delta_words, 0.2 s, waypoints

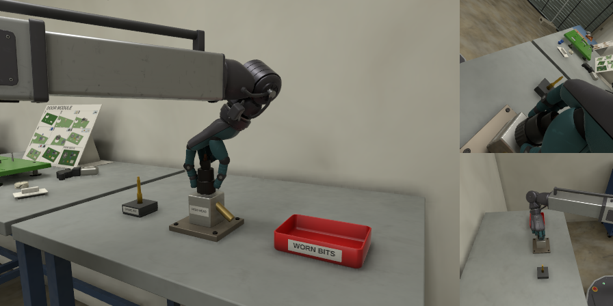R -53 163 659, 0 100 0, -93 0 37, 32, tips 14 23 122, 24 71 123, 6 71 123, -8 28 64, -17 31 56. Base. Camera 264, 0 16 99, 100 2 0

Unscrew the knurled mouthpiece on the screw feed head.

R down 1 ccw 11 close 1t500500499i500501500m500501500r500500500l501500500 B500500500
